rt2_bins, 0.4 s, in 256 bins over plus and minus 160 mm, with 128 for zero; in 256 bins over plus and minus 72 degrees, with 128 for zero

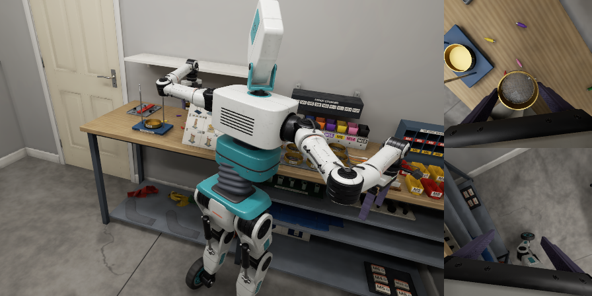R 130 -521 114, 0 0 -100, -99 13 0, 128. L 287 645 158, 0 0 -100, 99 -11 0, 105. Base. Camera -870 -609 750, 68 57 -46, 67 -74 7

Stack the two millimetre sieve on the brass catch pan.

0 128 128 128 128 128 128 0 49 129 120 128 128 129 70 128 128 128
